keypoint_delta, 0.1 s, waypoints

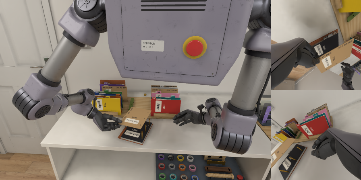R 211 608 804, -88 47 3, 11 15 98, 4, tips 15 37 125, 21 57 125, 5 57 125, -12 57 122, -30 58 110. L -93 591 769, 99 7 -9, 6 -99 -12, 0, tips 15 -43 124, 21 -54 125, 5 -52 125, -12 -43 56, -28 -40 50. Base. Camera 690, -1 46 89, 100 2 0

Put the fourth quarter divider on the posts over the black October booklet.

R500500500500501504499499496t500500500i500500500m500499500r499501500l500500500 L506505498499509499498509500t505468482i498520490m500517490r500500500l500500500 B501500500
